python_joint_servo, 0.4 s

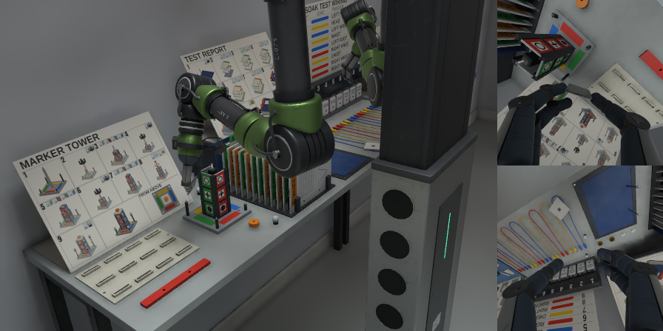R joints 45 -11 128 -29 -84 -114, 329 -517 264, 29 -11 -95, 34 94 0, 50, tips 0 -34 145, 12 33 146, -12 33 146. L joints -11 -13 116 -24 -112 -49, 399 189 162, 30 -14 -94, -51 81 -29, 30, tips 0 24 145, 12 -28 147, -12 -19 145. Torso joints 845. Base. Camera -462 914 715, 61 -67 -43, -76 -65 -6
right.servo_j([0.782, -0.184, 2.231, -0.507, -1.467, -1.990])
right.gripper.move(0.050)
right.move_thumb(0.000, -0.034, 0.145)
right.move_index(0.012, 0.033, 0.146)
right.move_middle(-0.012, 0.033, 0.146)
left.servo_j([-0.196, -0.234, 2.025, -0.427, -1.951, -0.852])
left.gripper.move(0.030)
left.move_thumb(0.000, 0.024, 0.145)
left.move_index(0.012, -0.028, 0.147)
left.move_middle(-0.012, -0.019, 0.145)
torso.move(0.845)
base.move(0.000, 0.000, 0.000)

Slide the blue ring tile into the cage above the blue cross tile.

right.gripper.move(0.049)
left.servo_j([-0.485, -0.159, 2.017, -0.756, -1.891, -1.354])
left.gripper.move(0.015)
left.move_thumb(0.000, 0.018, 0.143)
left.move_index(0.012, -0.016, 0.144)
left.move_middle(-0.012, -0.018, 0.145)
